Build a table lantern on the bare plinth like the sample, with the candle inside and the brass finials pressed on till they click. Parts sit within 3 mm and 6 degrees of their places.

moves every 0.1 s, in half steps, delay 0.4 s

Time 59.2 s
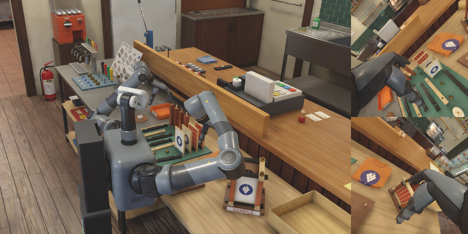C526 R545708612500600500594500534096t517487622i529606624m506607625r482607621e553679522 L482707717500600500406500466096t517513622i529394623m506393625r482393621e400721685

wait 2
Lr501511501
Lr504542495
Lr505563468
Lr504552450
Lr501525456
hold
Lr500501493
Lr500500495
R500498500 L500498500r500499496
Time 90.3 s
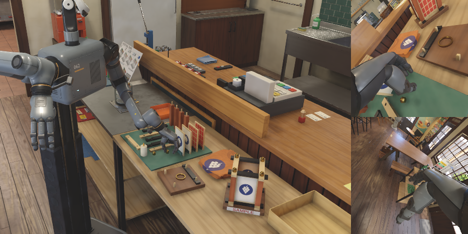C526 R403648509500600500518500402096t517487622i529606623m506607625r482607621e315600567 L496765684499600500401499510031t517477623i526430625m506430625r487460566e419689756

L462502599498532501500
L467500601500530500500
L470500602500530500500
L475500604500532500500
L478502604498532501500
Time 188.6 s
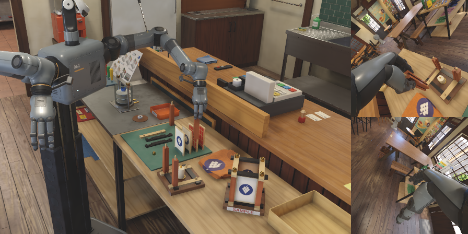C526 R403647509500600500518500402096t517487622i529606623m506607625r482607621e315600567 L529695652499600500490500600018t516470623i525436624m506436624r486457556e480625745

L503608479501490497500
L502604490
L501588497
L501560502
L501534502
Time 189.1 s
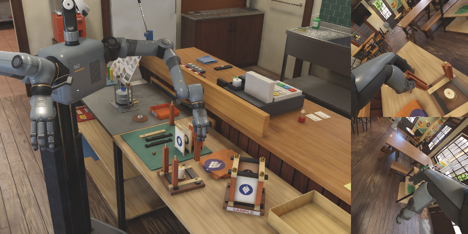C526 R403648509500600500518500402096t517487622i529606623m506607625r482607621e315600567 L531718631498600499466501594018t516470623i525436624m506436624r486457556e487638731

L501514502
hold
hold
hold
hold
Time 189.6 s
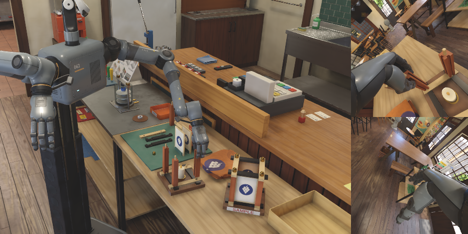C526 R403648509500600500518500402096t517487622i529606623m506607625r482607621e315600567 L531738629499600499464501593018t516470623i525436624m506436624r486457556e487649725

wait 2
L498502501500498500500
L498504501
L498504501
L501506502500498500500
L501508502
L500508500t503484495
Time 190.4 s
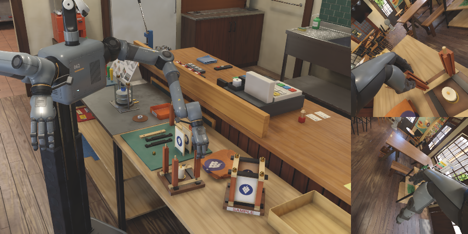C526 R403648509500600500518500402096t517487622i529606623m506607625r482607621e315600567 L531739630500600499464501593018t516470623i525436624m506436624r486457556e487650725

L500510500
L498512501
L498510501
L500510500
L501510502
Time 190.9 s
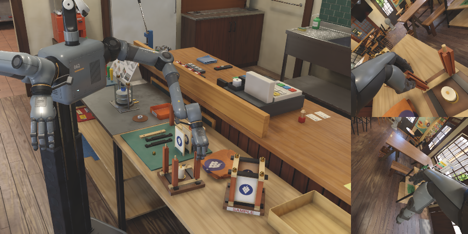C526 R403648509500600500518500402096t517487622i529606623m506607625r482607621e315600567 L531740630499600499463501593018t517470623i525436624m506436624r486457556e486651725

L501510502
L500506500
hold
L500500500
hold
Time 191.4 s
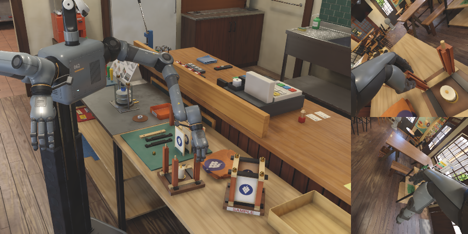C526 R403648509500600500518500402096t517487622i529606623m506607625r482607621e315600567 L531743630500600499463501593018t517470623i525436624m506436624r486457556e486653724

hold
hold
hold
hold
Lt501492498i500505499m500504499
Lt500499500i500501500m500501500
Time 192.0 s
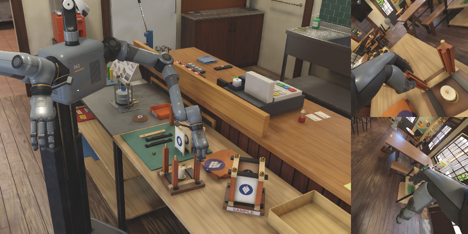C526 R403648509500600500518500402096t517487622i529606623m506607625r482607621e315600567 L531743630500600499463501593018t517470623i525436624m506436624r486457556e486653724

Lt500501500i500499500m500499500
Lt500501500i500498500m500498500
Lt500502500i500497500m500497500
Lt500502500i500497500m500497500
Lt500506500i500495500m500494500r500501504
Lt500505500r500501505
Li500497500m500496500r500501505
Lr500501505
L498490501i500499500r500501505
L498476501r500501504
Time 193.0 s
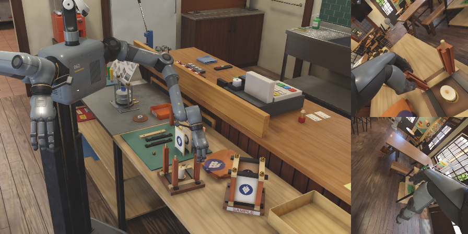C526 R403648509500600500518500402096t517487622i529606623m506607625r482607621e315600567 L531744630500600499463501593027t517475623i526431624m506432624r486457557e486653724

L500452500
L500426500
L490418516r500500501
L472432547
L456458575501498502500
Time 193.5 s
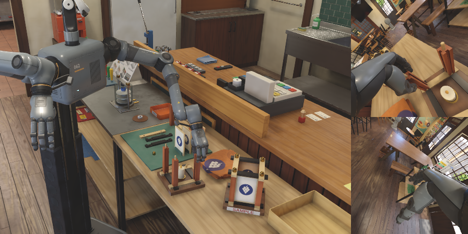C526 R403648509500600500518500402096t517487622i529606623m506607625r482607621e315600567 L531741630500600499463501593034t517478623i526428625m506428624r487459565e486652725

L449484592
L448498599
L449506601501498502500
L450506602
L452506602
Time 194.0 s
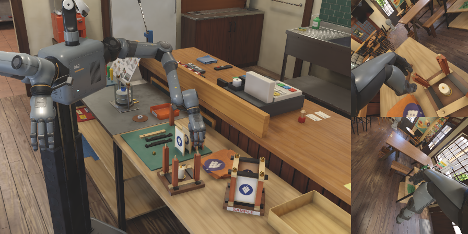C526 R403648508500600500518500402096t517487622i529606623m506607625r482607621e315600567 L526724639500600499462501593035t517479623i526428625m506428624r487459567e484641738

L456504602500498500500
L460504604
L462504605501498502500
L464506604
L472506585
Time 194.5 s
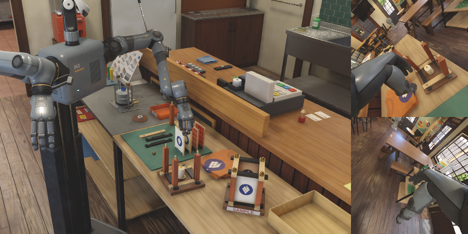C526 R403648509500600500518500402096t517487622i529606623m506607625r482607621e315600567 L513724667500600499461500592035t517479623i526428625m506428624r487459567e469630758

L483504553500498500500
L490502529
L494502523
L495502522
L494502525
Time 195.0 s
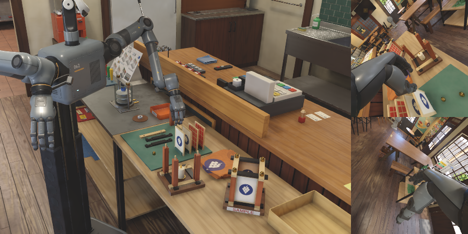C526 R403647509500600500518500402096t517487622i529606623m506607625r482607621e315600567 L504725694500600499459501591035t517479623i526428625m506428624r487459567e456614767

L494502525e498480492
L494502523e502478490
L489502523e500478491
L489502546e499466485
L486502580e494458483
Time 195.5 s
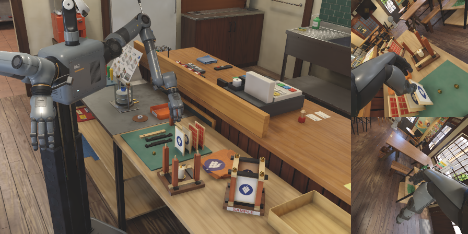C526 R403648509500600500518500402096t517487622i529606623m506607625r482607621e315600567 L502725702500600499459501591035t517479623i526428625m506428624r487459567e452610767

L480504605502498499500e493460481
L481502612
L486504612500498500500
L490504612
L494504610501498502500
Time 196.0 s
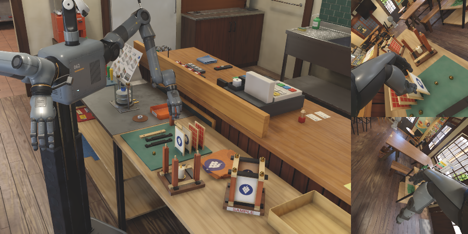C526 R403648509500600500518500402096t517487622i529606623m506607625r482607621e315600567 L500726711500600499458501591035t517479623i526428625m506428624r487459567e452603764

L496504611
L498504610500498500500
L499504612
L504504612500498500500
L506504613
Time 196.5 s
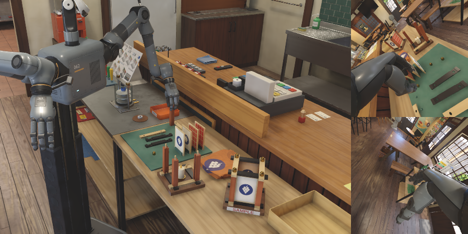C526 R402647509500600500518500402096t517487622i529606623m506607625r482607621e315601567 L496727741500600499457501590035t517479623i526428625m506428624r487459567e452599761

L508512603
L507526592502498499500
L507536565
L504536531
L502526508
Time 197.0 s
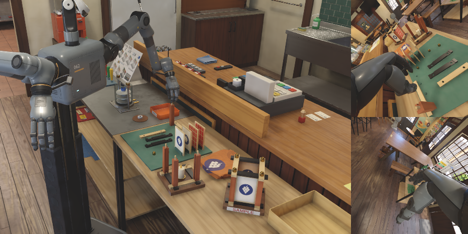C526 R403647509500600500518500402096t517487622i529606623m506607625r482607621e315601567 L497728775500600499455501589035t517479623i526428625m506428624r487459567e452608766

hold
hold
L502498499500500500500
hold
hold
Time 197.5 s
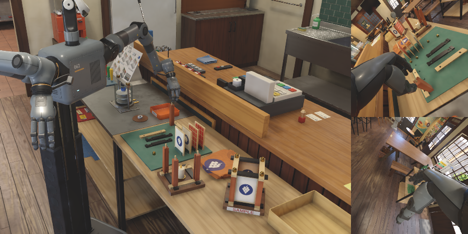C526 R403647509500600500518500402096t517487622i529606623m506607625r482607621e315601567 L498736790500600499454501589035t517479623i526428625m506428624r487459567e449623773

hold
hold
L499502498
L497514499
L496530500500502500500
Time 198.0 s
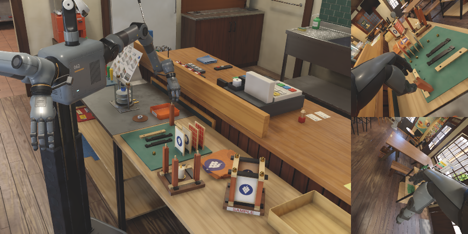C526 R403648509500600500518500402096t517487622i529606623m506607625r482607621e315601567 L498736789500600499454501589035t517479623i526428625m506428624r487459567e449623773

L497548499
L500558500
L501552502
L498538501
L499518498
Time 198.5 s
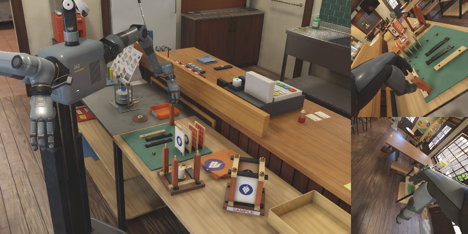C526 R402648509500600500518500402096t517487622i529606623m506607625r482607621e315601567 L498741789500600499455501589035t517479623i526428625m506428624r487459567e448626773

L500504500
hold
hold
Lt500498500i500502500m500502500
Lt500496500i500505500m500504500
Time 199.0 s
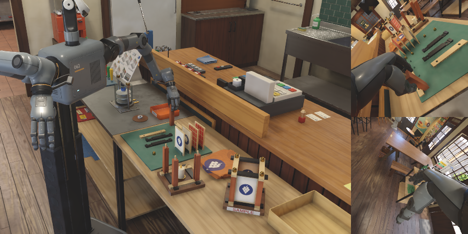C526 R403647509500600500518500402096t517487622i529606623m506607625r482607621e315601567 L498751789500600499455501589035t517479623i526428625m506428624r487459567e446638774

Lt500496500m500504500
Lt500496500i500505500m500504500
Lt500497500i500505500m500504500
Lt500497500i500505500m500504500
Lt500497500i500505500m500504500
Lt500501500i500499500m500505500
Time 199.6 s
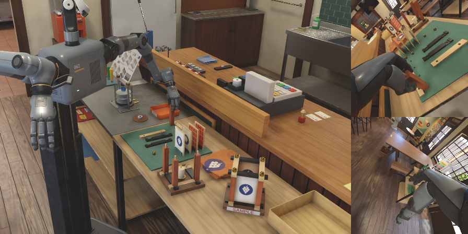C526 R403647509500600500518500402096t517487622i529606623m506607625r482607621e315601567 L498751789500600499455501589028t517475623i525431625m506431624r487459567e446638774

Lt500499500i500501500m500500501
Lt501492498i500504499m500502499r500500499
Lt502484496i499508498m500504497r500500497
Lt502481495i499510497m500508496
Lr500500497
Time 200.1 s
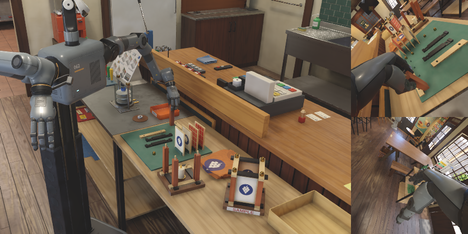C526 R403648509500600500518500402096t517487622i529606623m506607625r482607621e315601567 L498751789500600499455501589022t517474624i525436625m506436625r487459567e446638774

Li499511497m500508497r500500497
Lr500500497
Lr500500497
hold
Lr500500497
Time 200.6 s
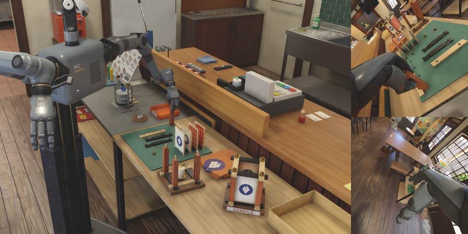C526 R403648509500600500518500402096t517487622i529606623m506607625r482607621e315601567 L498751789500600499455501589019t517472623i525436625m506436624r487459564e446638774

hold
L500498500
L500484500r500499498
L499468494500502500500
L493454472500510500500
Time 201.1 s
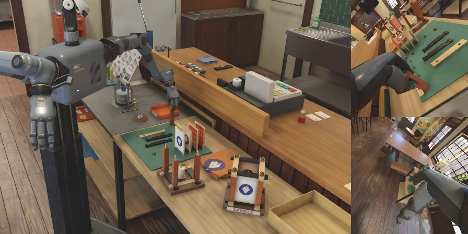C526 R403648509500600500518500402096t517487622i529606623m506607625r482607621e315601567 L498751789500600499455501589019t517472623i525437625m506436624r487459559e446638774

L489448445500518500500r500498499
L485460418500526500500
L483480397500534500500
L484490390500538500500
L487492391499538503500
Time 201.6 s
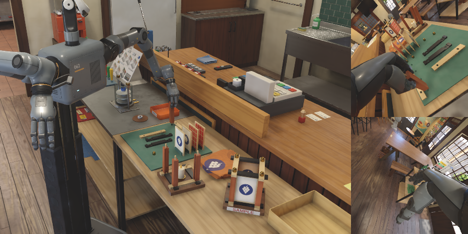C526 R403647509500600500518500402096t517487622i529606623m506607625r482607621e315601567 L497744785500600499460501592019t517472623i525437625m506436624r487458557e447630774

L491494391499538503500
L496494393498538501500
L500492391498538501500
L503492392500538500500
L508492394500538500500
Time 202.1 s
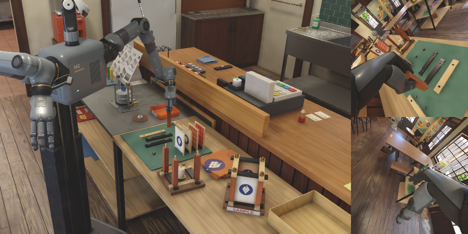C526 R403648509500600500518500402096t517487622i529606623m506607625r482607621e315601567 L493739757500600500491500600019t517472623i525437625m506436624r486457556e451616770

L512490396498538501500
L516492396499538503500
L521494396501538502500
L525492396500538500500
L528492397500538500500e549568465
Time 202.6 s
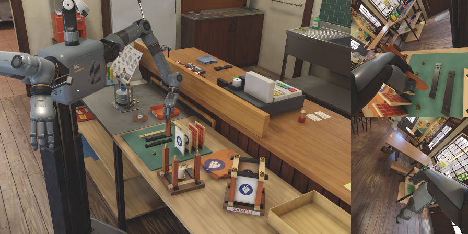C526 R403648509500600500518500402096t517487622i529606623m506607625r482607621e315601567 L493736728501600500528500596019t517472623i525437625m506436624r486457556e453619769

L532492397500538500500
L537492397500538500500
L541492397500538500500
L546490398500538500500
L549490400500536500500
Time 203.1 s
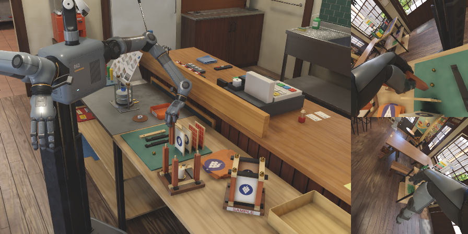C526 R403647509500600500518500402096t517487622i529606623m506607625r482607621e315600567 L500734699500600500560500580019t517472623i525437625m506437624r486457556e461637765

L551494404500536500500
L549508414502534499500
L542520426501528497500
L525530455499516498500
L510532484499506498500
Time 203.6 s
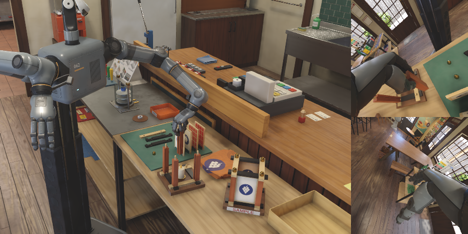C526 R403647509500600500518500402096t517487622i529606623m506607625r482607621e315600567 L512732671500600500584500554019t517472623i525437625m506437624r486457556e478653743

L501520502
hold
L499500503
hold
hold
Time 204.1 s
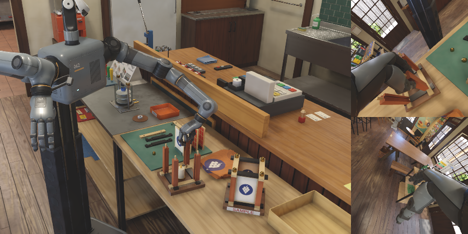C526 R403648508500600500518500402096t517487622i529606623m506607625r482607621e315600567 L519738657501600501593499538019t517472623i525437625m506437624r486457556e485659718

hold
hold
hold
hold
hold
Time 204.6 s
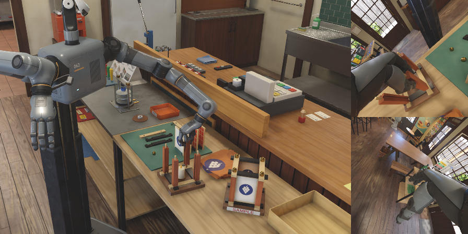C526 R403648509500600500518500402096t517487622i529606623m506607625r482607621e315600567 L519739658501600501592499538019t517472623i525437625m506437624r486457556e485660718

hold
L500502500
L500502500501498502500
L500502500
L500504500503500501500
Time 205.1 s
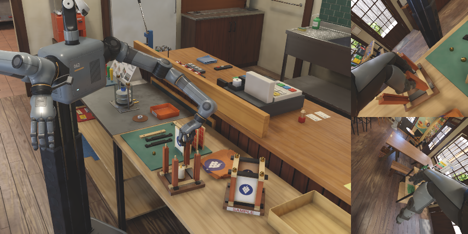C526 R403647509500600500518500402096t517487622i529606623m506607625r482607621e315600567 L519739658501600500592499538019t517472623i525437625m506437624r486457556e485660718

L500506500
L500506500
L500508500
L500510500
L500510500
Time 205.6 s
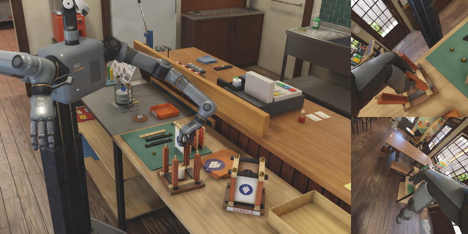C526 R403647509500600500518500402096t517487622i529606623m506607625r482607621e315600567 L519739658500600502592499539019t517472623i525437625m506437624r486457556e485660717

L500510500
L500510500
L500510500
L500508500
L500506500
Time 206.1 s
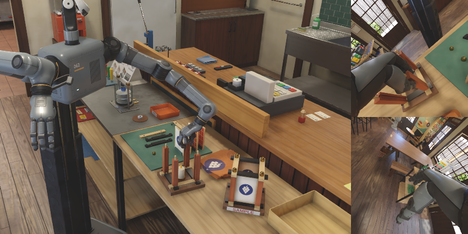C526 R403648509500600500518500402096t517487622i529606623m506607625r482607621e315600567 L519742658500600502592499539019t517472623i525437625m506436624r486457556e484661716

L500500500
hold
hold
L500500500
hold
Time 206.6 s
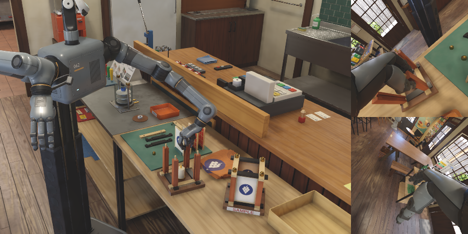C526 R402647509500600500518500402096t517487622i529606623m506607625r482607621e315600567 L519744658500600502592499539019t517472623i525437625m506437624r486457556e484662714

hold
Lt501487496i499508497m500505498
Lt500495499i500503499m500502499
Lt500501500i500499500m500499500
Lt500501500i500498500m500499500
Lt500502500i500498500m500498500
Lt500502500i500498500m500498500
